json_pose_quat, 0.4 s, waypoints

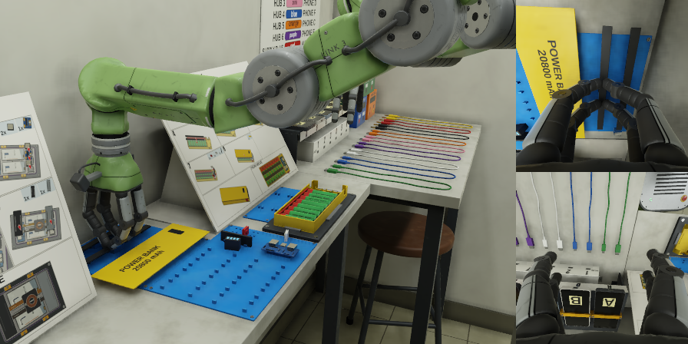R 327 -514 144, 0 0 -100, 0 100 0, 126, tips 18 -74 147, 18 74 147, -18 74 147, -18 -75 146. L 606 110 25, 1 0 -100, 99 -10 1, 0, tips 18 7 146, 18 -6 146, -18 -7 146, -18 8 147. Base. Camera 127 829 420, 29 -90 -31, -95 -32 3
{"right": {"position": [0.327, -0.514, 0.144], "rotation": [0.000, -0.002, -1.000, 0.001], "gripper": 0.126, "thumb": [0.018, -0.074, 0.147], "index": [0.018, 0.074, 0.147], "middle": [-0.018, 0.074, 0.147], "ring": [-0.018, -0.075, 0.146]}, "left": {"position": [0.606, 0.110, 0.025], "rotation": [0.003, 0.742, 0.670, 0.002], "gripper": 0.000, "thumb": [0.018, 0.007, 0.146], "index": [0.018, -0.006, 0.146], "middle": [-0.018, -0.007, 0.146], "ring": [-0.018, 0.008, 0.147]}, "base": [0.000, 0.000, 0.000]}

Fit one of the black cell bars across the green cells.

{"right": {"position": [0.328, -0.515, 0.144], "rotation": [0.000, 0.000, -1.000, 0.001], "ring": [-0.018, -0.074, 0.146]}, "left": {"position": [0.605, 0.110, 0.028], "rotation": [0.000, 0.745, 0.667, -0.001], "thumb": [0.018, -0.001, 0.142], "index": [0.018, 0.008, 0.140], "middle": [-0.018, 0.006, 0.140], "ring": [-0.018, -0.005, 0.141]}, "base": [-0.001, 0.000, 0.000]}
